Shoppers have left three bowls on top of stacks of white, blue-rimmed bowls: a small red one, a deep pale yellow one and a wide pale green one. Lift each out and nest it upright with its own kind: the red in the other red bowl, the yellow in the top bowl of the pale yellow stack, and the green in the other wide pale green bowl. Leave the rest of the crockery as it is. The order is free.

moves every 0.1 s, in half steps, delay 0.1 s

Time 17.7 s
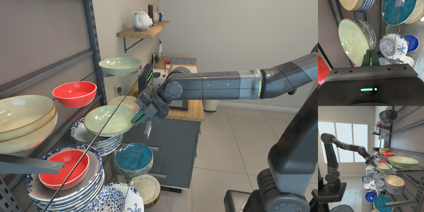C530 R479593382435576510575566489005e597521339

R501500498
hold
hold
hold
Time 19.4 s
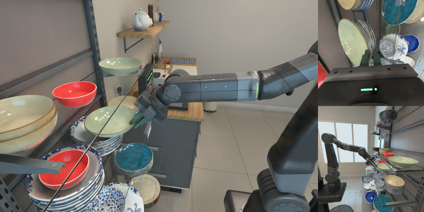C530 R478596382435576510575566489011e596521340

hold
hold
hold
hold
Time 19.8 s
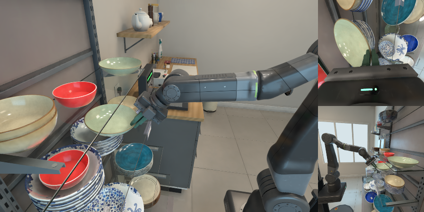C530 R478596382436576509576565489004e595521340

hold
R500494500
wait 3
R505490498
R508482497
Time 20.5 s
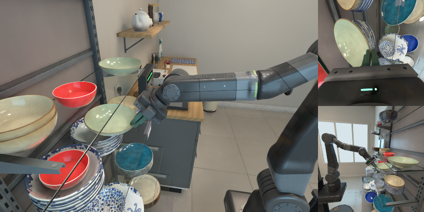C530 R478596382436576509575565489004e595521340

R510478498
R512482498
R509486499500500504500
hold
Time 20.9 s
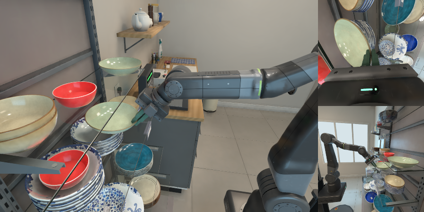C530 R480593382436576509576565489004e598521339

hold
hold
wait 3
R501498498
R501498498500500504500
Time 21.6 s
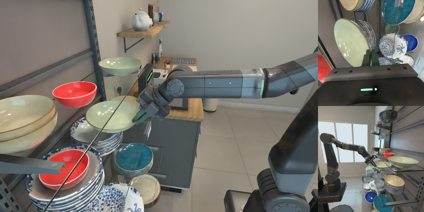C530 R480592382436576509575565489004e599521339

hold
hold
R520494500
R542492498
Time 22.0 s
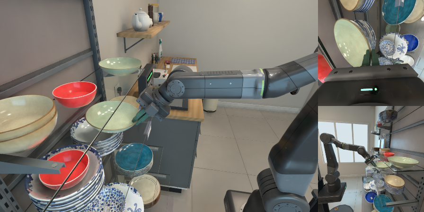C530 R480592382435575509575566489004e599521339

R570486499501504503500
R588482502500506500500
R600480505500508500500
R604478506500510500500
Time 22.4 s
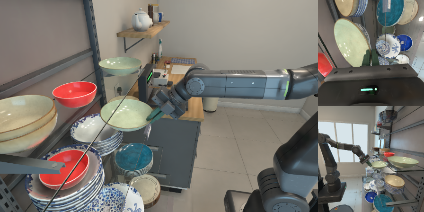C530 R496590382436576511575565486004e611521336

R603472513500512500500
R596462519498512499500
R574442531498514499500
R549424542500514500500
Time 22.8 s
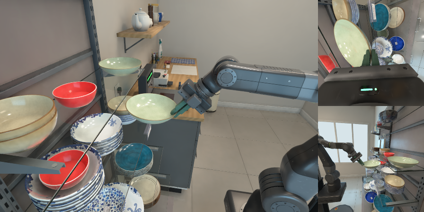C530 R517583384438577516574564479004e629525328

R525414554501514498500
R510408558501514498500
R503406560500516500500
R499408560500516500500
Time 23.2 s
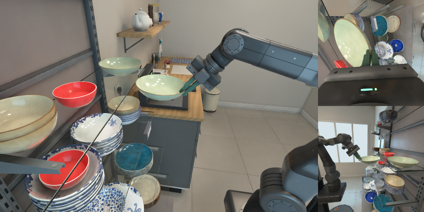C530 R522565395442579521573561471004e628525324

R485414561500514500500
R467426564500514500500
R444444561500512500500
R427464556500510500500
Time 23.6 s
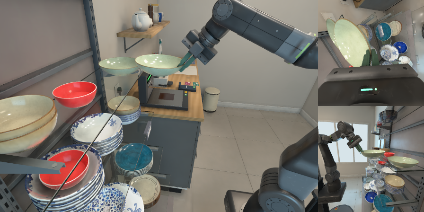C530 R519549409447580527571560462004e616522329

R415482549502508501500
R411492543502508501500
R411496541501506503500
R412498539501506503500
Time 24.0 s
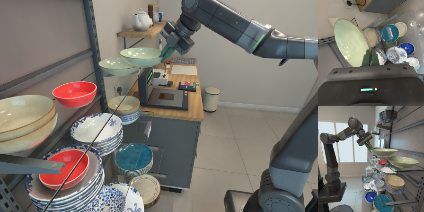C530 R500545420450581530569558457004e598521341

R416498536501506503500
R422498532502504501500
R442498525502504501500
R463496517
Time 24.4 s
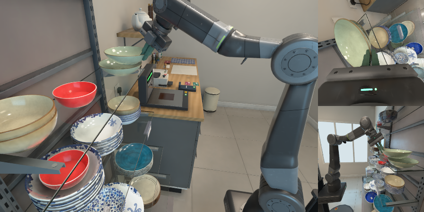C530 R483546428452582531568557454004e580524351

R484494506
hold
hold
hold
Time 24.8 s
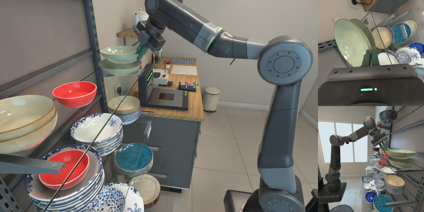C530 R479546430452582532568557454004e575526354

hold
hold
R503494497
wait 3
R491504505501500498500
R481514514498498495500
